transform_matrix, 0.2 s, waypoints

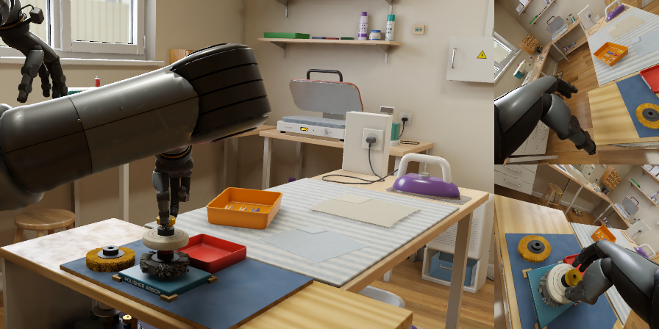R 579 -229 985, -1 -1 -100, 94 33 -1, 44, tips 17 16 123, 26 77 125, 6 77 125, -13 40 67. L 616 74 1193, 0 0 -100, -100 0 0, 96, tips 17 13 122, 29 -106 123, 6 -107 125, -18 -107 121. Camera -351 -669 1291, 94 29 -19, 30 -95 4
right matrix: -0.327 0.945 -0.013 0.579 0.945 0.327 -0.006 -0.229 -0.001 -0.014 -1.000 0.985; gripper: 0.044; thumb: 0.017 0.016 0.123; index: 0.026 0.077 0.125; middle: 0.006 0.077 0.125; ring: -0.013 0.040 0.067
left matrix: 0.001 -1.000 -0.002 0.616 -1.000 -0.001 0.000 0.074 0.000 0.002 -1.000 1.193; gripper: 0.096; thumb: 0.017 0.013 0.122; index: 0.029 -0.106 0.123; middle: 0.006 -0.107 0.125; ring: -0.018 -0.107 0.121

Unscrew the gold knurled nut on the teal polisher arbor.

right matrix: 0.450 0.893 -0.012 0.581 0.893 -0.450 0.000 -0.228 -0.005 -0.010 -1.000 0.985; gripper: 0.045; index: 0.027 0.077 0.125
left matrix: 0.001 -1.000 -0.001 0.616 -1.000 -0.001 -0.001 0.074 0.001 0.001 -1.000 1.193
